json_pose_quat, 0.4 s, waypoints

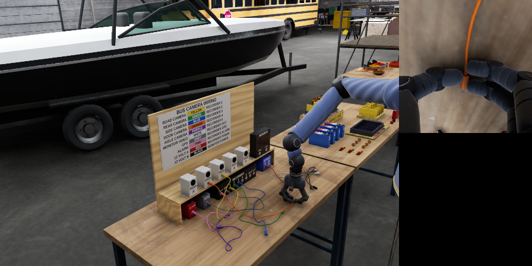R 520 -513 5, 2 -16 -99, 96 -29 7, 4, tips 0 -15 158, 15 10 159, -15 13 160. Base. Camera 553 1134 1012, 26 -90 -35, -97 -26 -5
{"arm": {"position": [0.520, -0.513, 0.005], "rotation": [0.070, 0.802, 0.592, -0.039], "gripper": 0.004, "thumb": [0.000, -0.015, 0.158], "index": [0.015, 0.010, 0.159], "middle": [-0.015, 0.013, 0.160]}, "base": [0.000, 0.000, 0.000]}

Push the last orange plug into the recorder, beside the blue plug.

{"arm": {"position": [0.520, -0.513, 0.020], "gripper": 0.000, "thumb": [0.000, -0.001, 0.150], "index": [0.015, -0.001, 0.154], "middle": [-0.015, 0.000, 0.154]}}
